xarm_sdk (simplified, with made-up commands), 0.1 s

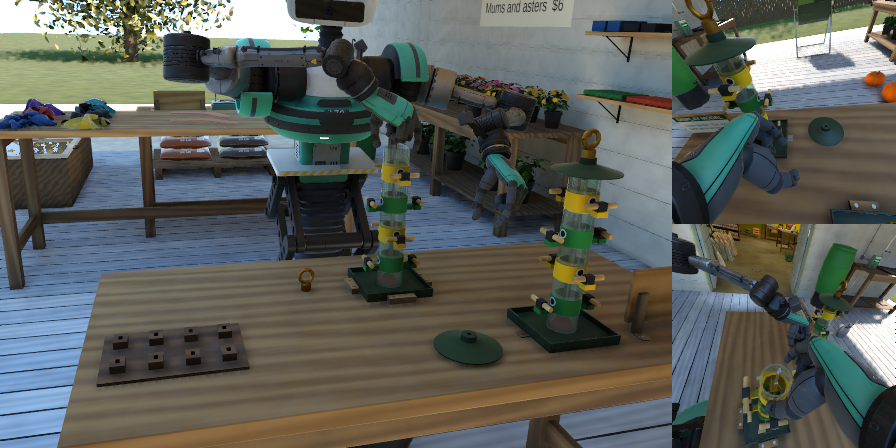R 448 41 325, -37 22 -91, 50 87 0, 44, tips 15 7 125, 15 87 126, 7 44 68, -10 42 59, -22 40 54. L 572 202 193, 15 -41 -90, -93 -35 0, 27, tips 15 -17 124, 15 -74 125, 6 -44 74, -10 -40 66, -21 -39 59. Base. Camera 1602 -411 546, -92 26 -31, 26 96 3
right.set_servo_cartesian([448.4, 40.8, 325.5, 179.7, -25.1, 150.2])
right.set_gripper_position(388)
right.move_thumb(14.9, 6.7, 124.5)
right.move_index(15.2, 87.4, 125.8)
right.move_middle(6.5, 43.5, 67.9)
right.move_ring(-10.3, 41.6, 58.6)
right.move_little(-22.3, 40.2, 54.0)
left.set_servo_cartesian([571.9, 201.9, 192.7, 179.7, -26.2, -69.1])
left.set_gripper_position(239)
left.move_thumb(15.4, -16.6, 124.0)
left.move_index(15.1, -73.7, 125.3)
left.move_middle(6.2, -43.5, 73.8)
left.move_ring(-10.0, -40.1, 65.7)
left.move_little(-21.1, -39.2, 59.2)
base.move(0.0, 0.0, 0.0)

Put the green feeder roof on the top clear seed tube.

right.set_servo_cartesian([454.2, 28.7, 344.1, 179.7, -25.1, 150.2])
right.set_gripper_position(399)
right.move_thumb(15.0, 5.7, 124.5)
right.move_index(15.2, 88.3, 125.8)
right.move_middle(6.6, 43.4, 72.0)
right.move_ring(-10.3, 40.6, 65.6)
right.move_little(-21.2, 39.5, 58.5)
left.set_servo_cartesian([610.6, 164.8, 157.2, 179.7, -26.2, -65.1])
left.set_gripper_position(250)
left.move_thumb(15.3, -16.9, 124.3)
left.move_index(15.1, -76.1, 125.7)
left.move_middle(6.2, -43.8, 73.6)
left.move_ring(-10.0, -40.3, 66.9)
left.move_little(-20.8, -39.3, 59.3)
base.move(0.0, 0.1, 0.0)
